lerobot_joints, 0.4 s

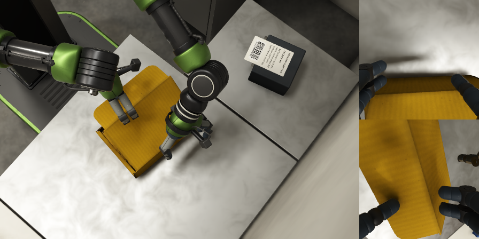R joints -26 2 95 16 -106 46, 465 -38 948, 39 -5 -92, 87 -31 38, 47, tips 0 -33 129, 12 31 131, -12 32 130. L joints -13 30 40 50 -67 66, 627 4 880, 19 -13 -97, -22 -97 8, 89, tips 0 54 145, 12 -53 146, -12 -53 147. Torso joints 808. Base. Camera 764 -189 2030, -16 19 -97, 76 65 1
{"right_j1.pos": -25.7, "right_j2.pos": 2.3, "right_j3.pos": 94.9, "right_j4.pos": 15.6, "right_j5.pos": -106.4, "right_j6.pos": 46.2, "right_grip.pos": 37, "right_thumb_x.pos": 0.0, "right_thumb_y.pos": -32.6, "right_thumb_z.pos": 128.9, "right_index_x.pos": 11.5, "right_index_y.pos": 31.5, "right_index_z.pos": 130.7, "right_middle_x.pos": -11.5, "right_middle_y.pos": 31.6, "right_middle_z.pos": 130.3, "left_j1.pos": -13.0, "left_j2.pos": 30.2, "left_j3.pos": 40.0, "left_j4.pos": 49.9, "left_j5.pos": -66.9, "left_j6.pos": 66.5, "left_grip.pos": 71, "left_thumb_x.pos": 0.0, "left_thumb_y.pos": 53.8, "left_thumb_z.pos": 145.3, "left_index_x.pos": 11.5, "left_index_y.pos": -52.6, "left_index_z.pos": 146.4, "left_middle_x.pos": -11.5, "left_middle_y.pos": -52.9, "left_middle_z.pos": 146.5, "t1.pos": 807.5, "forward.pos": 0.0, "left.pos": 0.0, "turn_left.pos": 0.0}

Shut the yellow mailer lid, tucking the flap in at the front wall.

{"right_j1.pos": -25.7, "right_j2.pos": 2.3, "right_j3.pos": 94.9, "right_j4.pos": 15.6, "right_j5.pos": -106.3, "right_j6.pos": 46.2, "right_grip.pos": 38, "right_thumb_x.pos": 0.0, "right_thumb_y.pos": -32.7, "right_thumb_z.pos": 129.9, "right_index_x.pos": 11.5, "right_index_y.pos": 31.7, "right_index_z.pos": 130.6, "right_middle_x.pos": -11.5, "right_middle_y.pos": 31.8, "right_middle_z.pos": 130.3, "left_j1.pos": -12.8, "left_j2.pos": 30.1, "left_j3.pos": 40.2, "left_j4.pos": 49.9, "left_j5.pos": -67.1, "left_j6.pos": 66.4, "left_grip.pos": 71, "left_thumb_x.pos": 0.0, "left_thumb_y.pos": 54.5, "left_thumb_z.pos": 144.8, "left_index_x.pos": 11.5, "left_index_y.pos": -52.9, "left_index_z.pos": 146.4, "left_middle_x.pos": -11.5, "left_middle_y.pos": -52.9, "left_middle_z.pos": 146.1, "t1.pos": 807.5, "forward.pos": 0.0, "left.pos": 0.0, "turn_left.pos": 0.0}
